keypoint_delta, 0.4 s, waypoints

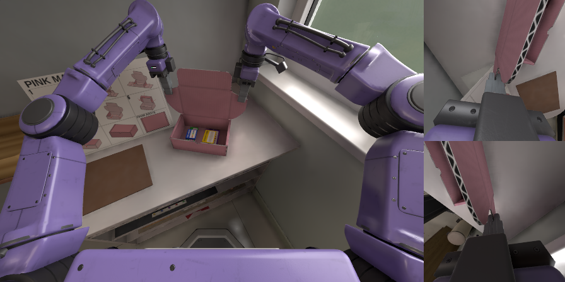R 112 312 451, -7 100 -1, 21 2 98, 2. L -168 312 500, 6 100 -3, -13 -2 -99, 2. Base. Head 0 52. Camera 499, 0 78 62, 100 0 0

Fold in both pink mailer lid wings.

R486499476491500511519500506 L504499473513501508485501512
